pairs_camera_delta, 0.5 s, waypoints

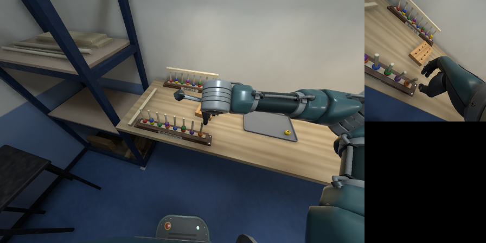R 101 -11 513, 2 65 76, 29 -73 62, 26, tips 15 26 124, 24 68 125, 7 68 125, -10 41 64, -21 39 58. Base. Camera 1423, 0 -65 -76

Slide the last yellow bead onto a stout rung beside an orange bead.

position x=+193 y=-10 z=+5 rotation rx=-0.2 ry=-0.3 rz=+0.2 grip=+1 thumb thumb_x=+0 thumb_y=+0 thumb_z=+0 index index_x=+0 index_y=+0 index_z=+0 middle middle_x=+0 middle_y=+0 middle_z=+0 ring ring_x=+0 ring_y=+0 ring_z=+1 little little_x=+0 little_y=+0 little_z=+1 | base forward=+0 left=+0 turn_left=+0.0
